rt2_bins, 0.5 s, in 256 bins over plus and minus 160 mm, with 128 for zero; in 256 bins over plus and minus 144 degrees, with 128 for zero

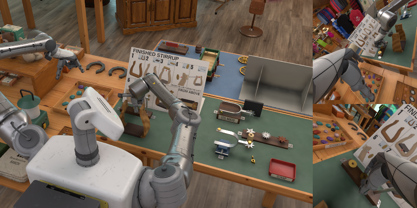R 749 141 34, 0 0 -100, 94 34 0, 10, tips 17 32 122, 18 70 123, 7 47 74, -11 44 66. L 626 423 253, 1 0 -100, -80 61 0, 74, tips 9 10 133, 16 -112 134, 7 -47 80, -11 -43 71. Base. Camera -523 -393 1183, 74 24 -63, 34 -94 3

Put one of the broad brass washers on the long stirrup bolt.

0 128 127 159 129 128 128 255 128 128 128 128 128 128 128 128 128 128 128 127 128 128 128 128 128 128 74 128 128 128 128 128 128 128 128 128 128 128 128 128 128 128
